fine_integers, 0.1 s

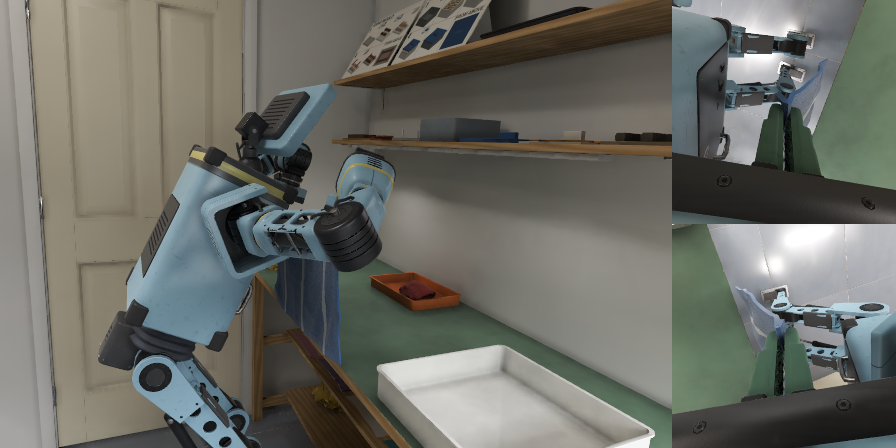R 238 -329 1096, -32 0 -95, -95 1 32, 4. L 235 130 1092, -31 -1 -95, 95 -1 -31, 4. Base. Camera -192 -1283 1341, 40 90 -17, 92 -40 4
23805,-32866,109648,20386,-20539,-3311,408,23544,12969,109222,-20648,-20485,3294,412,0,0,0

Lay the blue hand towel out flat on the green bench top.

23904,-32912,109577,20369,-20526,-3312,145,23619,12992,109213,-20620,-20462,3274,0,-4,14,0
